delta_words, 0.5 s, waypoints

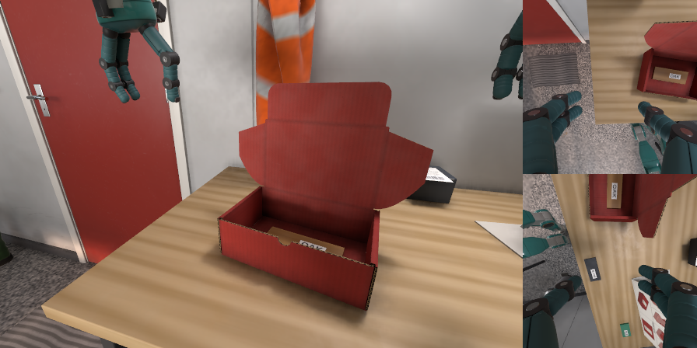R 278 -6 234, 0 100 1, 39 -1 92, 80, tips 0 -49 145, 12 48 147, -12 48 146. L -189 2 399, 5 99 16, 93 1 -37, 80, tips 0 49 145, 12 -48 147, -12 -48 147. Base. Camera 291, 0 35 94, 100 0 0

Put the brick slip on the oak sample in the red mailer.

R right 0 tipaway 1 open 1t500499500i500500500m500500500 L up 1 tipaway 0 open 1t500500500i500500500m500500500 B496437559
